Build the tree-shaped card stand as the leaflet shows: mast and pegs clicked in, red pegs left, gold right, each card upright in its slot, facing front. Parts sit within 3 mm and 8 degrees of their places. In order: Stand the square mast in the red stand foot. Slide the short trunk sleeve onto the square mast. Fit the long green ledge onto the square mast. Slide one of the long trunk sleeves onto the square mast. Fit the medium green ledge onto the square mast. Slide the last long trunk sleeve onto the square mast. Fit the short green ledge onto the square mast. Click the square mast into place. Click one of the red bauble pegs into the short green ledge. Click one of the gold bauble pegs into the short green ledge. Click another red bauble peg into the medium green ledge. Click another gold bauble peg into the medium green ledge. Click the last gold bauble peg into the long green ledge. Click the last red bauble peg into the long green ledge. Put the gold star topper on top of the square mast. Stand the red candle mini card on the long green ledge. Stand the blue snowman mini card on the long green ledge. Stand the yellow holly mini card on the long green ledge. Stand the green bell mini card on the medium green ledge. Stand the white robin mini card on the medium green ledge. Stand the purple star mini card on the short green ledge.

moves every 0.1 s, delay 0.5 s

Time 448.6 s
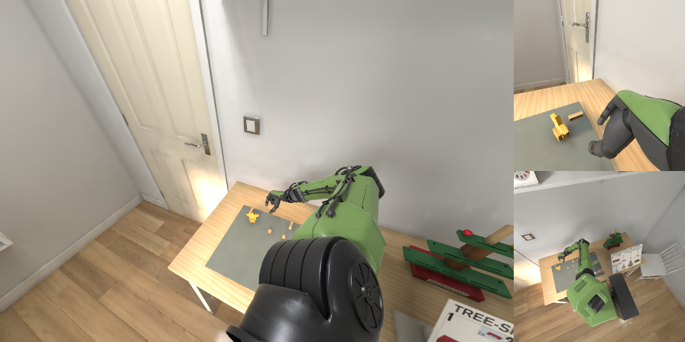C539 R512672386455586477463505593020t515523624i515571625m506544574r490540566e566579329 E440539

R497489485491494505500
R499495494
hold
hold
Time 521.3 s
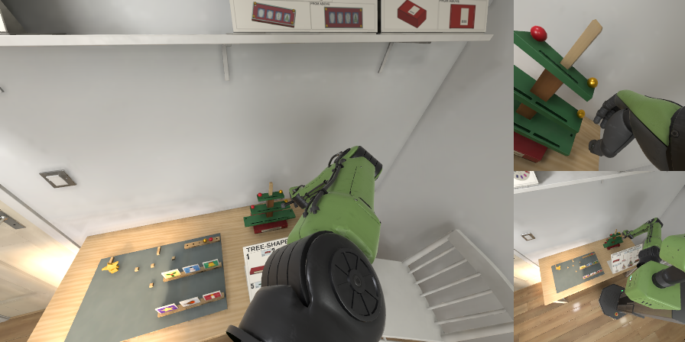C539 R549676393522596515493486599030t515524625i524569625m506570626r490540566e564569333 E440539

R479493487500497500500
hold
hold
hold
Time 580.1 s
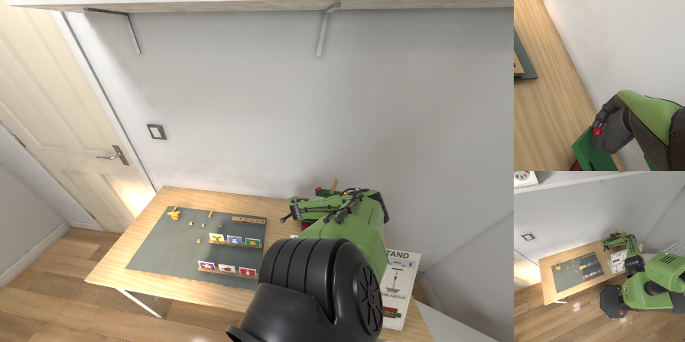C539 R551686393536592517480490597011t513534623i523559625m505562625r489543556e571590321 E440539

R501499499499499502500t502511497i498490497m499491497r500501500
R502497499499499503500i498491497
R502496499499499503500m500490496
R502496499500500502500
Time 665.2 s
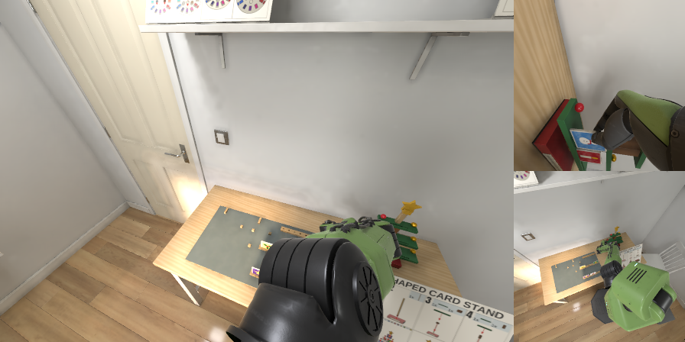C539 R621688359580556476538486591000t515537624i517551625m506545562r490543555e574603305 E440539

R500501499501500501500
hold
R500500500
hold
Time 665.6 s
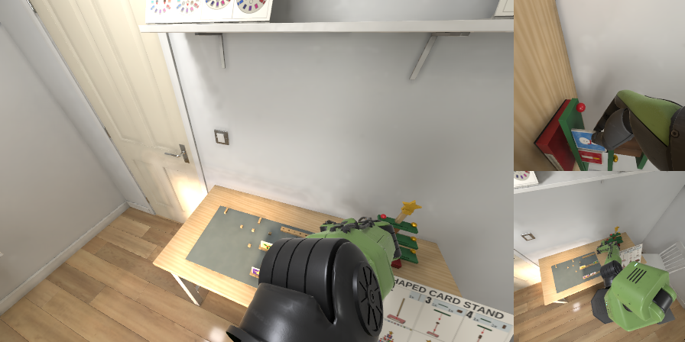C539 R621689358578558477538486592000t515537624i517551625m506545562r490543555e575602304 E440539

hold
R500501500
R501503501499500500500
R501504501t502511496
R500503500499500500500
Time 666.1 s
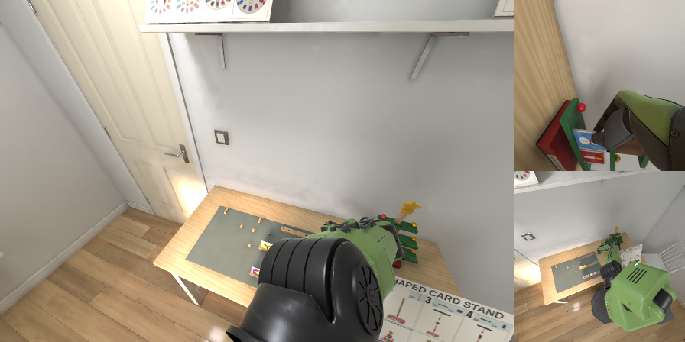C539 R621689358578559477538485591000t515537624i517551625m506545562r490543555e575602304 E440539

hold
hold
hold
R500501500
hold
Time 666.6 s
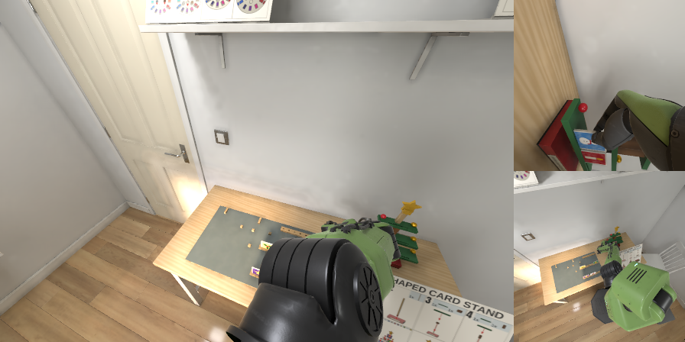C539 R621690359577559476538487591000t515537624i517551626m506545562r490543555e574604304 E440539

hold
hold
hold
R500501500500500500500
hold
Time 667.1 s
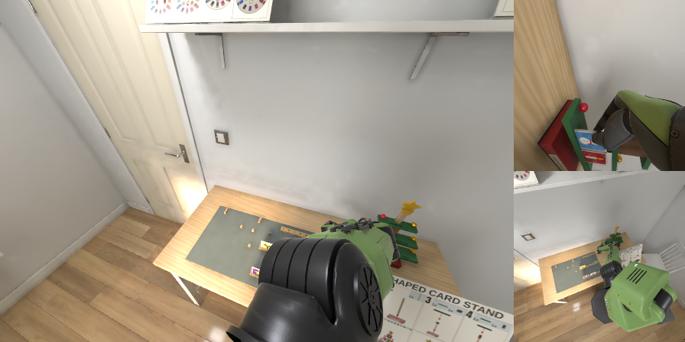C539 R621690359577559476538487591000t515537624i517551626m506545562r490543555e573604305 E440539

R500501500
hold
hold
R500500499
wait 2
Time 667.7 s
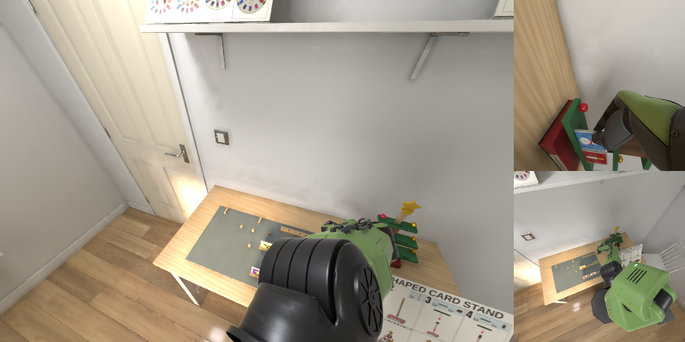C539 R621691359577559476538487591000t515537624i517551626m506545562r490543555e573604305 E440539

hold
Rt502506499i501496499
Rt499500500i500501500
Rt500498500i500501500
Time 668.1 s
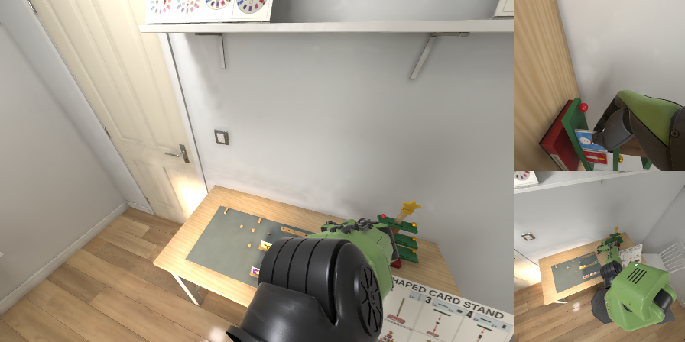C539 R621691359577559476538487591000t515537624i517551626m506545562r490543555e573604304 E440539

Rt500497499i499503500
Rt501497499i499505500
Rt501494500i498515501m500499503r500499503
Rt501493500i498517500m500499507r500499505
R500500500t500496501i498513500m500499509r500499505
Rt500501500i500502499r500499505
Rt500503500m500500505r500499505
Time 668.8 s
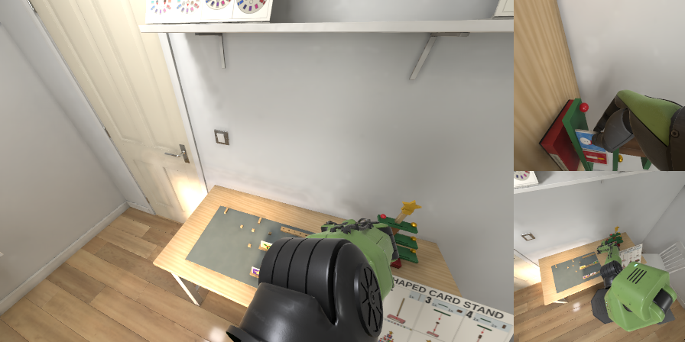C539 R621691359577559476538487591000t514534624i517551625m506545562r490543555e573604304 E440539

Rm500500502r500499504
Ri500498500m500500502r500499503
Rr500499502
hold
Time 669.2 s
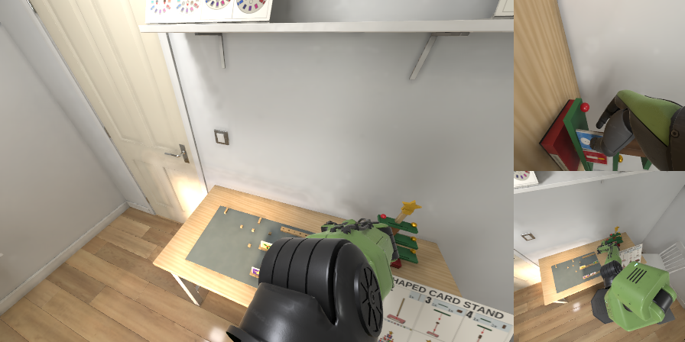C539 R621691359577559476538487591012t515528624i515567626m506543570r490542560e573604304 E440539

R500500500500499500500
hold
hold
R500500502
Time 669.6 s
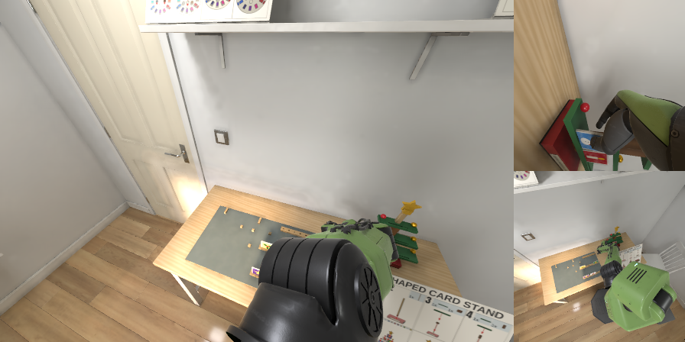C539 R621691359577559476538487591008t515531624i515563626m506543574r490540566e573604304 E440539

R501500504
R501500504
R501500502
hold
hold
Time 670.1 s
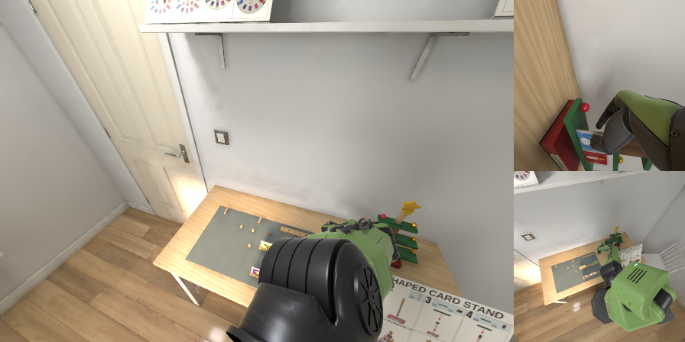C539 R621691359577559476538488592007t515531624i515563626m506543574r490540566e573604305 E440539

hold
R492494501501500498500
R482487503502499496500
R471482504502497496500
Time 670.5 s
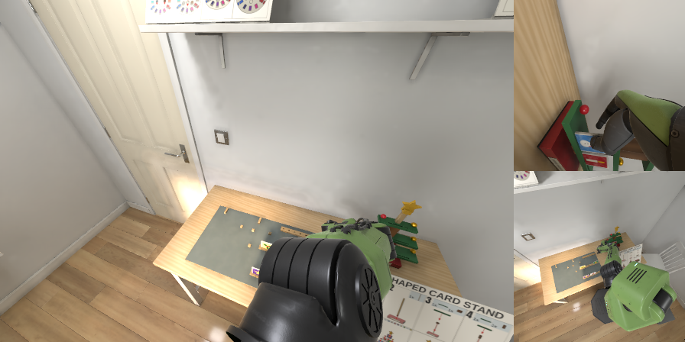C539 R622691360577559476538488592007t515531624i515563626m506543574r490540566e572605305 E440539

R463481505503496497500
R456489507503495502500
R451499508503493508500
R449508508503492513500
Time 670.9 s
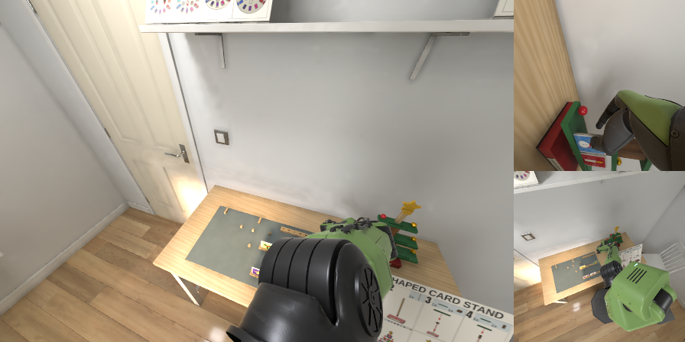C539 R618688361579558477537485592007t515531624i515563626m506543574r490540566e574603306 E440539

R451513508502492516500
R451515507502493517500
R451514506502493518500
R451512505501492518500
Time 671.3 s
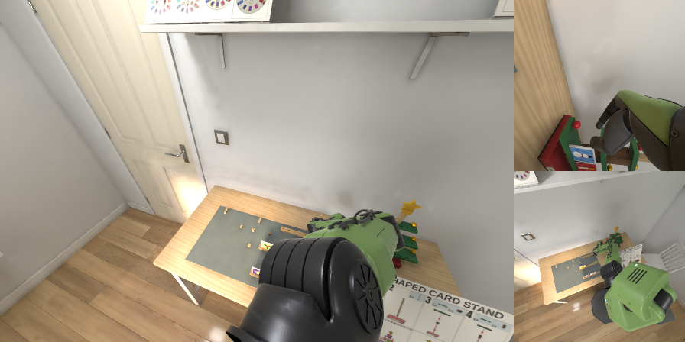C539 R600684364578561486530483594007t515531624i515563626m506543574r490540566e576598308 E440539

R451510504501492518500
R450509502501493518500
R450507501500493518500
R449504499500493518500
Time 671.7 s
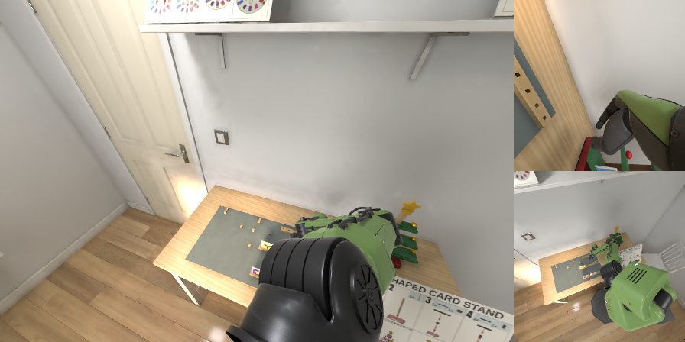C539 R578690368561579496523486596007t515531624i515563626m506543574r490540566e575598310 E440539

R449501498500494518500
R449498496500494519500
R449496495499493519500
R449494494499493518500
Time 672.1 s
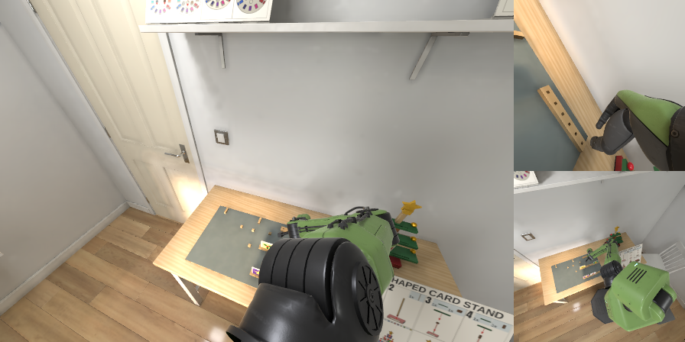C539 R555694369538592502516491598007t515531624i515563626m506543574r490540566e573598310 E440539

R450492492499493518500
R450489490498493518500
R451486489498494518500
R451484488498494518500
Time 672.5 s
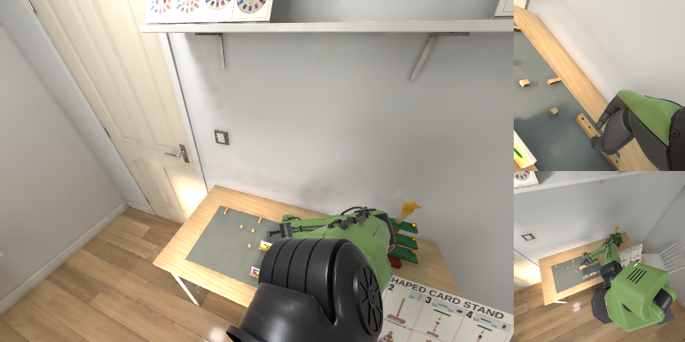C539 R532694368511599504508495600007t515531624i515563626m506543574r490540566e573599311 E440539

R452482487498493518500
R454480485497493517500
R456478484497493517500
R457476482497492517500
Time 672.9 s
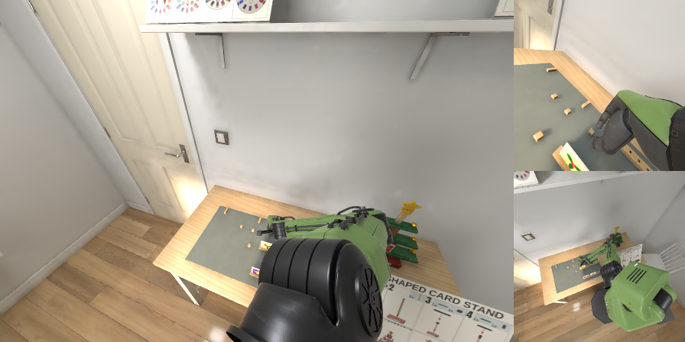C539 R509689364485599502499498600007t515531624i515563626m506543574r490540566e572600312 E440539

R459474481496492517500
R461473480496493517500
R463472479496493516500
R467472479496493514500
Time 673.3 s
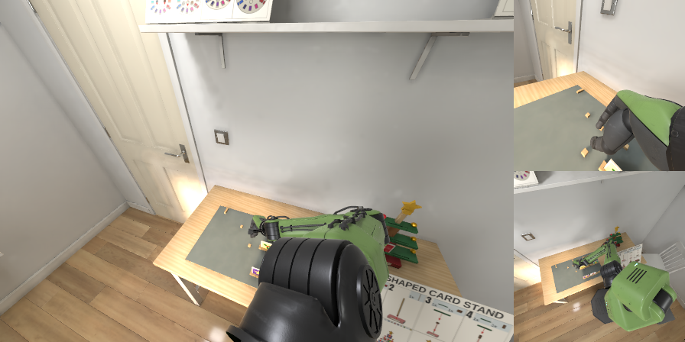C539 R488680357460592495489500599007t515531624i515563626m506543574r490540566e570600312 E440539

R473475481497493512500
R484485489498496508500
hold
hold
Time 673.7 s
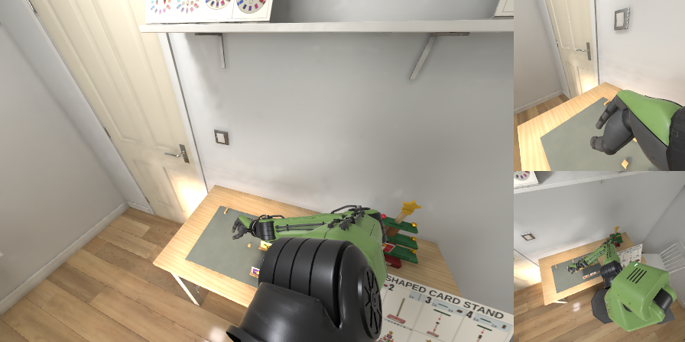C539 R470668348440579485478502598007t515531624i515563626m506543574r490540566e569601313 E440539

R500500500
B500500499
B500500492
B500500478
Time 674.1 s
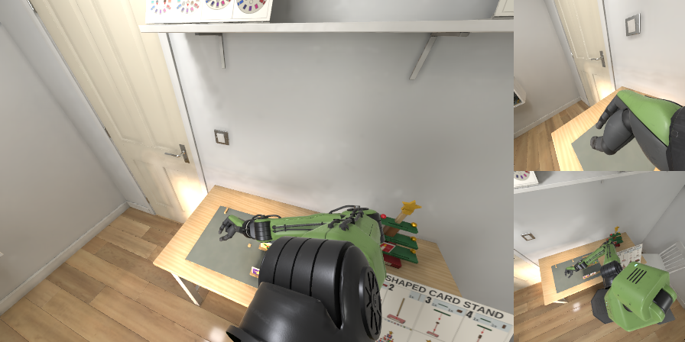C539 R462661343432571479472502596007t515531624i515563626m506543574r490540566e569601313 E440539

R501501500 B500500462
B500500449
R502500500 B500500440
B500500433
B500500428
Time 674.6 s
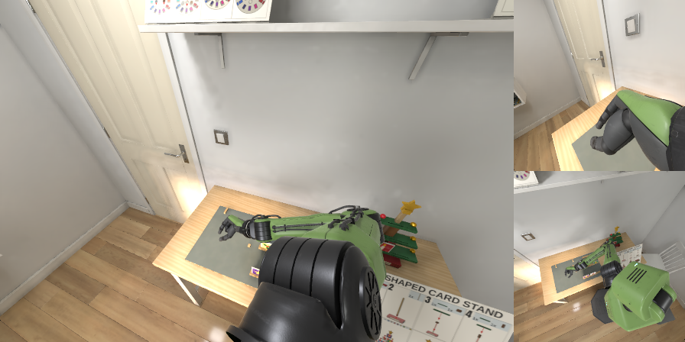C539 R462661343432571479472502596007t515531624i515563626m506543574r490540566e570601313 E440539

B500500428
B500500432
B500500440
B500500450
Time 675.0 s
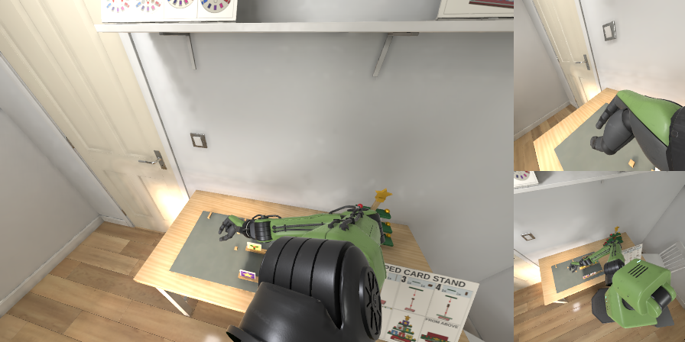C539 R463661343432571479472502596007t515531624i515563626m506543574r490540566e571601312 E440539

B500500463
B500500478
hold
R499500499
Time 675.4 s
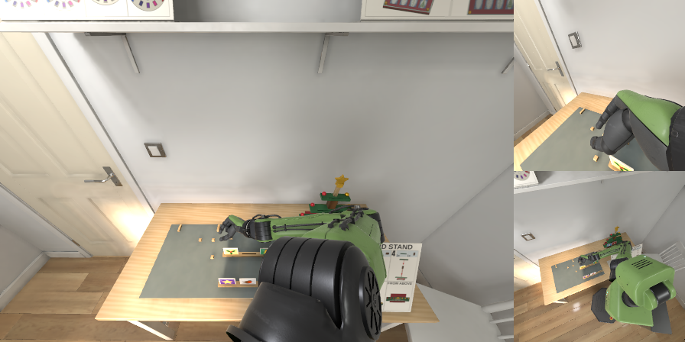C539 R463661343432571479472502596007t515531624i515563626m506543574r490540566e571601312 E440539

hold
R499499500
R500499500
hold
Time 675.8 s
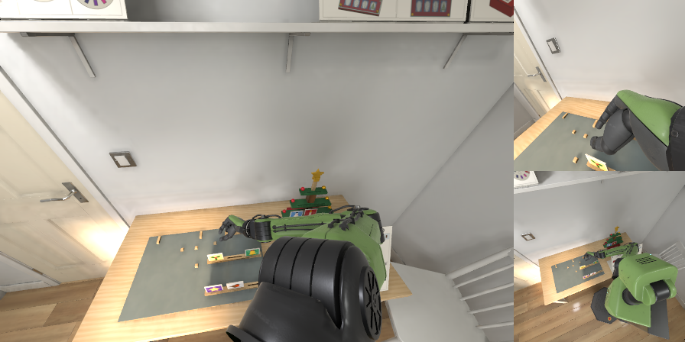C539 R463661343432571479472502596007t515531624i515563626m506543574r490540566e569601313 E440539

hold
R503518506501503501500t500499500i500502499
R506536511501505502500t500497500i499503499
R505547507501506503500
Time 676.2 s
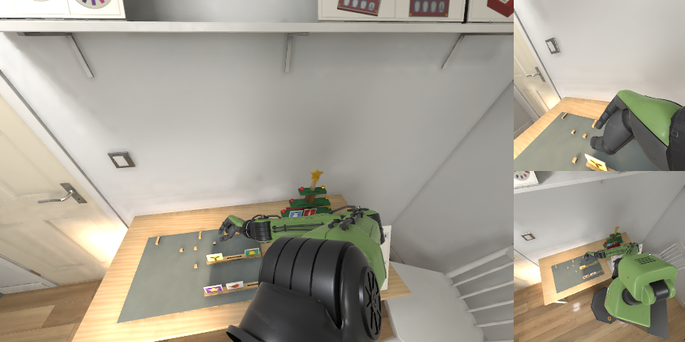C539 R462661343432571479472502596007t515531624i515563626m506543574r490540566e569601313 E440539

R503551500500505502500
R498552494500505502500
R493550491500504501500
R489544492500503499500
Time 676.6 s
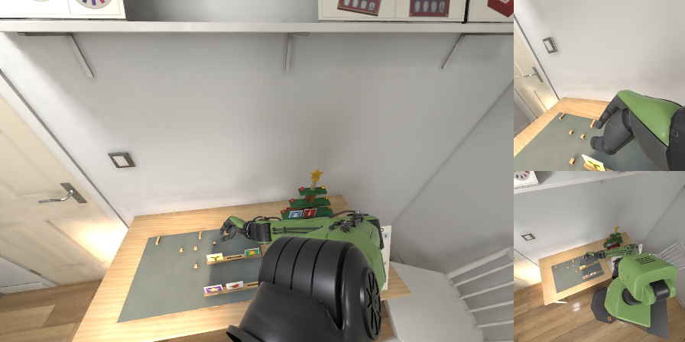C539 R464669346431570482475501597009t515530624i515564625m506543574r490540566e568608307 E440539

R488537495500503498500
R489527498500502497500
R491521499
R494515499500501498500
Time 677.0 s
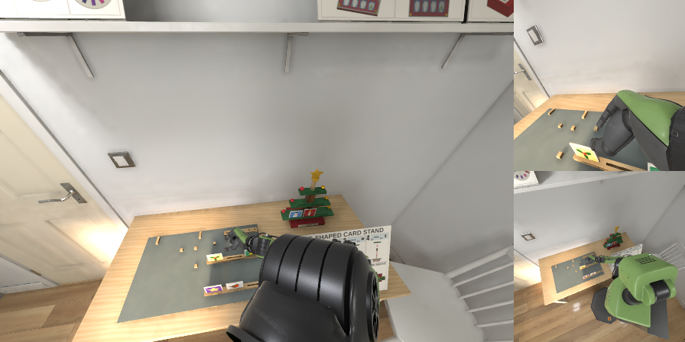C539 R463690344427567487482500598012t515528624i515565625m506543574r490540566e557625291 E440539

R496511499500500498500
R498506500
R499502500
hold
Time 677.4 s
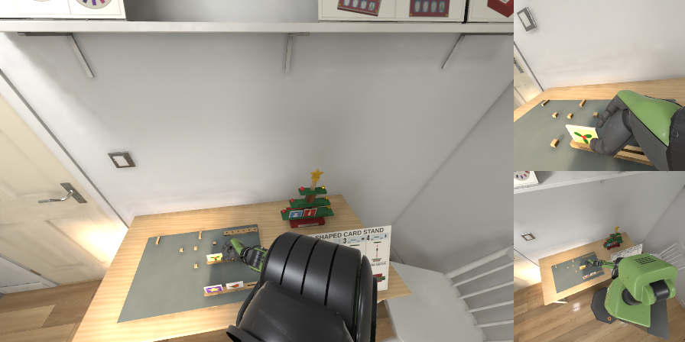C539 R459703343429569490485500599012t515528624i515565625m506543574r490540566e546632286 E440539

R500499500500500500500
hold
R500500500
hold
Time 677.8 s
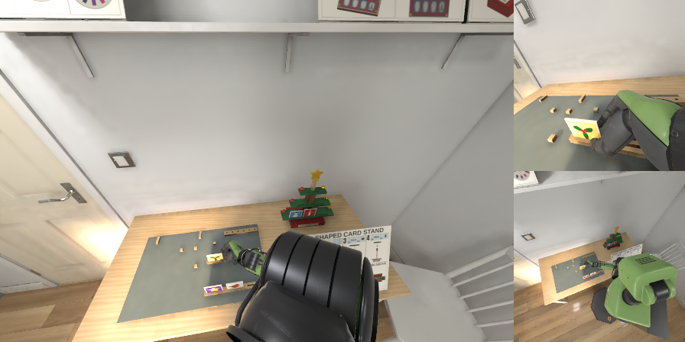C539 R457707342430571490486500599012t515528624i515565625m506543574r490540566e543634285 E440539

hold
R500500500
R500501501
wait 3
Rt500505500i500497500
hold
hold
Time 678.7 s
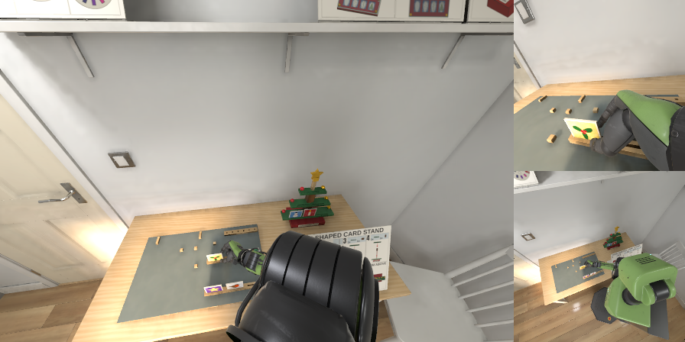C539 R457707343430571490486500599012t515528624i515565625m506543574r490540566e543634285 E440539

Rt500504500i500497500
Rt500503500
Rt500503500i500497500
Rt500504500i500497500
Ri500497500
Rt500504500i500497500
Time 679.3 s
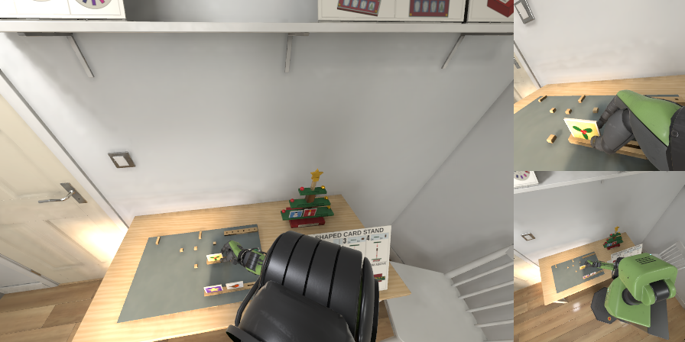C539 R457707343430571490486500599006t515532624i515563625m506543574r490540566e543634285 E440539

Rt500504500i500496500
Rt500504500
Rt500504500i500496500
Rt500502499i500498499
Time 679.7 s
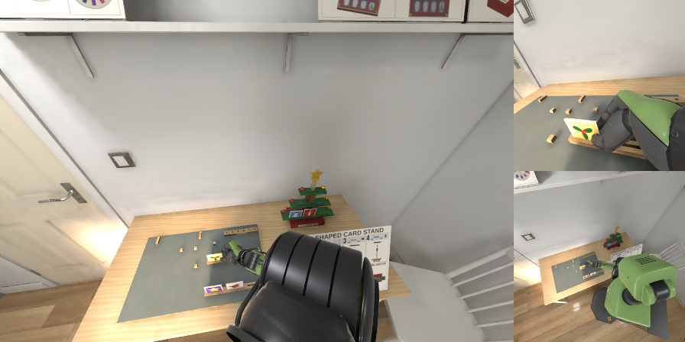C539 R457707343430571490486500599000t515537624i516559625m506543574r490540566e543634285 E440539

Rt501506497i501494497m500500498r500500498
Rt501509496i502492496m500500497r500500497
Ri501492497m500500497
Rm500500497r500500497
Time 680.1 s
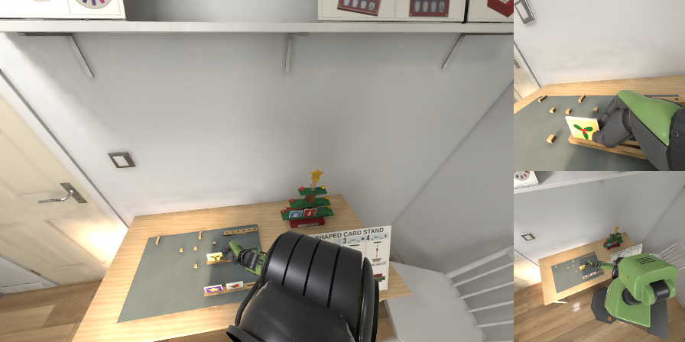C539 R457707343430571490486500599000t515540625i516557626m506543574r490540566e543634285 E440539

Rm500500497r500500497
Rm500500497
Rm500500497r500500497
hold
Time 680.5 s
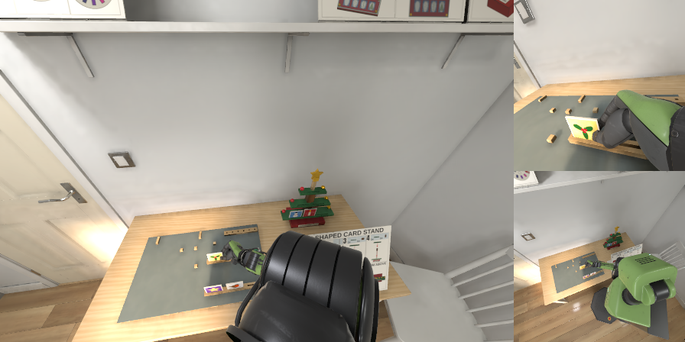C539 R458707343430571490486500599000t515541624i516556625m506543571r490540563e543634285 E440539

R500498500m500500497r500501497
R500496500
R500494500
R500492500m500501498r500501499
R500488500
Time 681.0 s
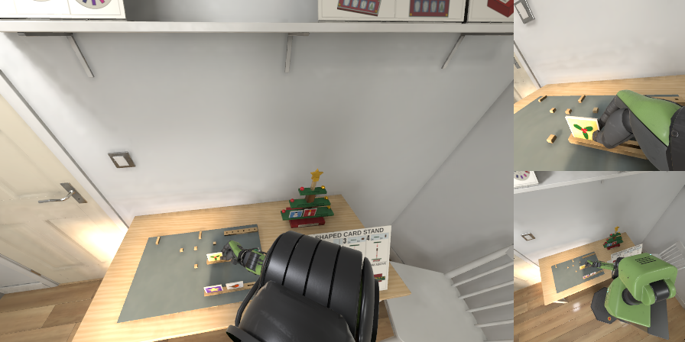C539 R457707343430571490486500599000t515541624i516555625m507544567r490540559e543634285 E440539

R501484500
R500476500500499501500m500501499r500501499
R499469500
R496462502502497502500
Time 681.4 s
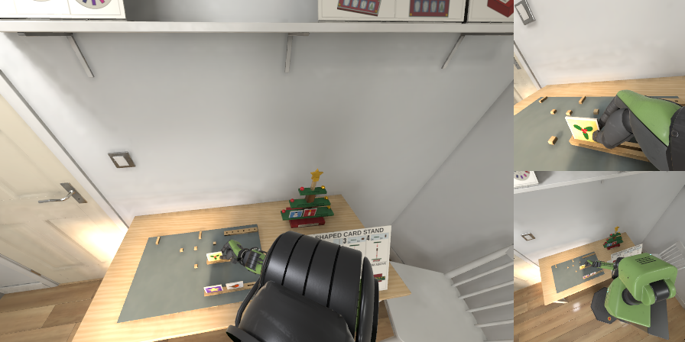C539 R457704343430571490486500599000t515541624i516555625m507544565r490541557e544633286 E440539

R491456504505495504500
R486454507507492505500
R483454508510491506500
R482455508511489507500
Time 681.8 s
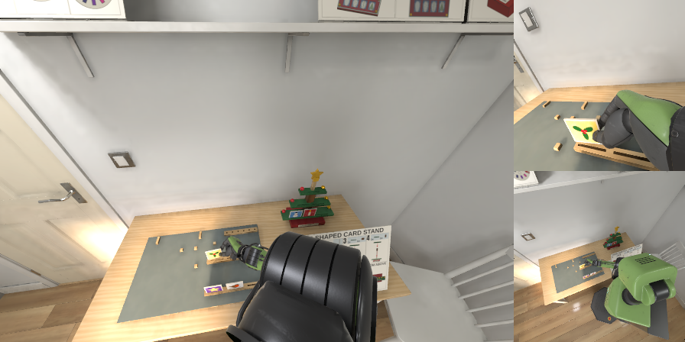C539 R457695343430570489485500599000t515541624i516555625m507545563r490543556e550630288 E440539

R481455507512489508500
R481456505512489508500
R482456502511489508500
R484457499511488507500
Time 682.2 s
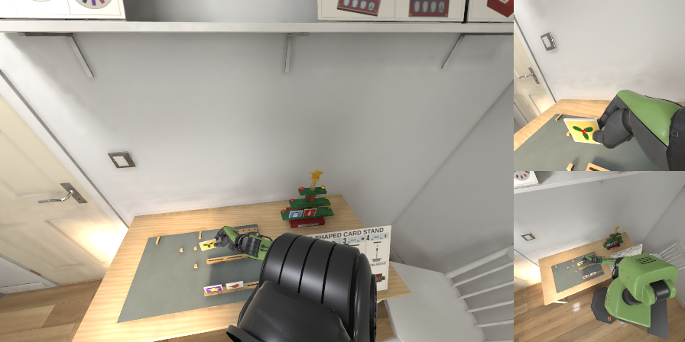C539 R452675346426567489475488596000t515541624i516555625m507546563r490543556e556624295 E440539

R485457496511488507500
R486459493511488507500
R488461490510489506500
R491471491507492504500
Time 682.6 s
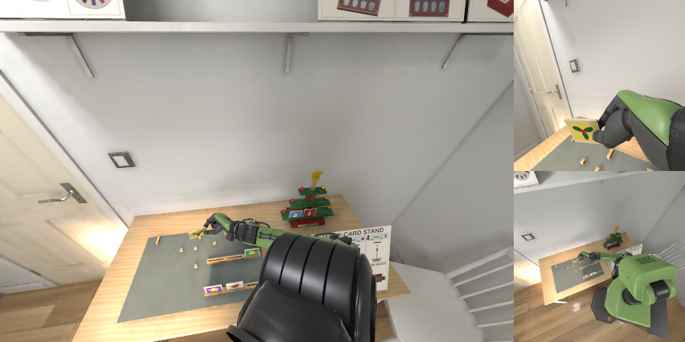C539 R444656348421560487462469587000t515541624i516555625m507546563r490543556e557619304 E440539

R496487495503496503500
R499497499
hold
hold
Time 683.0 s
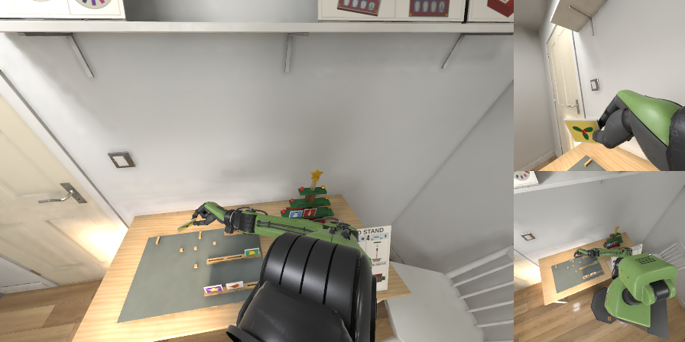C539 R438637345418555483452452573000t515541624i516555625m507546563r490543556e557612313 E440539

R507504502499497499500
R515507504498494498500
R523508505496490497500
R527507506495488496500
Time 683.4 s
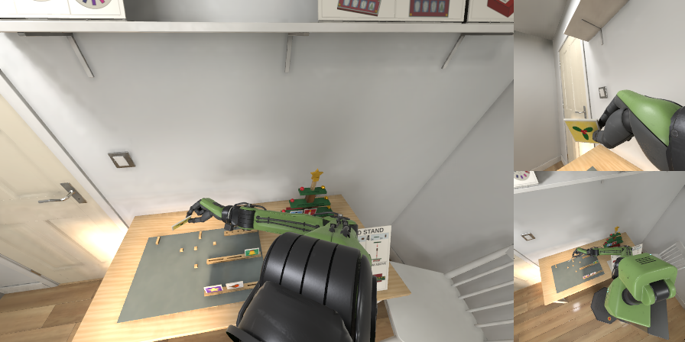C539 R437634344418554481450448570000t515541624i516555625m507546563r490543556e557611314 E440539

R529506506494487495500
R529504505493486494500
R528501504493486494500
R527499503493487493500
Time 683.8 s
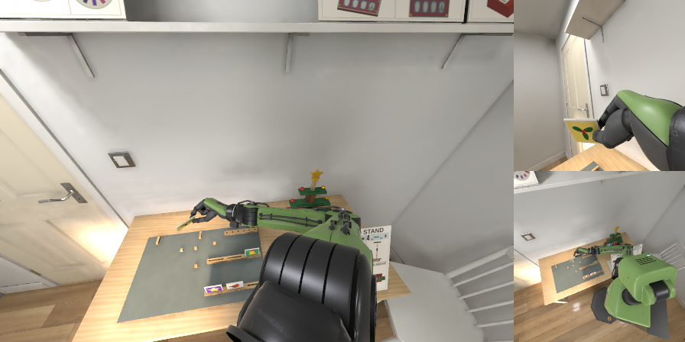C539 R443636345421555472443452567000t515541624i516555625m507546563r490543556e561604319 E440539

R525497503492488492500
R523495502492489493500
R514496501495493496500
R505498500498497498500
